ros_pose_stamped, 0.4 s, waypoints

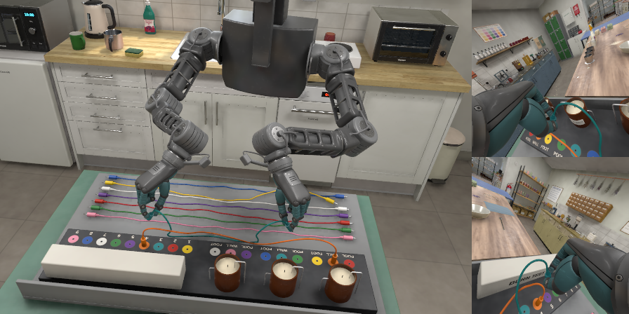R 755 -127 190, 28 -5 -96, 77 -58 25, 2, tips 15 36 124, 16 60 125, 6 45 63, -10 43 55. L 683 225 194, 20 8 -98, -60 -78 -19, 2, tips 15 -35 124, 16 -58 125, 7 -45 62, -10 -43 56. Base. Camera 1387 269 899, -78 -21 -59, -28 96 3
right_pose: {position: {x: 0.7552, y: -0.1265, z: 0.1899}, orientation: {x: 0.882, y: 0.450, z: 0.112, w: 0.086}}
right_gripper: {position: 0.0017}
right_thumb: {thumb_x: 0.0147, thumb_y: 0.0356, thumb_z: 0.1236}
right_index: {index_x: 0.0157, index_y: 0.0597, index_z: 0.1247}
right_middle: {middle_x: 0.0063, middle_y: 0.0449, middle_z: 0.0628}
right_ring: {ring_x: -0.0100, ring_y: 0.0431, ring_z: 0.0555}
left_pose: {position: {x: 0.6834, y: 0.2252, z: 0.1942}, orientation: {x: -0.940, y: 0.325, z: -0.081, w: 0.072}}
left_gripper: {position: 0.0018}
left_thumb: {thumb_x: 0.0148, thumb_y: -0.0349, thumb_z: 0.1238}
left_index: {index_x: 0.0159, index_y: -0.0582, index_z: 0.1248}
left_middle: {middle_x: 0.0068, middle_y: -0.0453, middle_z: 0.0624}
left_ring: {ring_x: -0.0100, ring_y: -0.0430, ring_z: 0.0555}
base: {forward: 0.0000, left: 0.0000, turn_left: 0.000}

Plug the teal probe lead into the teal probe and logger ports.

right_pose: {position: {x: 0.7552, y: -0.1140, z: 0.1402}, orientation: {x: 0.911, y: 0.358, z: 0.202, w: 0.010}}
right_gripper: {position: 0.0000}
right_thumb: {thumb_x: 0.0158, thumb_y: 0.0436, thumb_z: 0.1215}
right_index: {index_x: 0.0168, index_y: 0.0516, index_z: 0.1227}
right_middle: {middle_x: 0.0063, middle_y: 0.0449, middle_z: 0.0627}
right_ring: {ring_x: -0.0100, ring_y: 0.0429, ring_z: 0.0557}
left_pose: {position: {x: 0.6876, y: 0.2172, z: 0.1402}, orientation: {x: -0.951, y: 0.246, z: -0.185, w: 0.012}}
left_gripper: {position: 0.0000}
left_thumb: {thumb_x: 0.0163, thumb_y: -0.0457, thumb_z: 0.1202}
left_index: {index_x: 0.0174, index_y: -0.0475, index_z: 0.1213}
left_middle: {middle_x: 0.0068, middle_y: -0.0446, middle_z: 0.0632}
left_ring: {ring_x: -0.0099, ring_y: -0.0429, ring_z: 0.0558}
base: {forward: -0.0001, left: 0.0000, turn_left: 0.000}
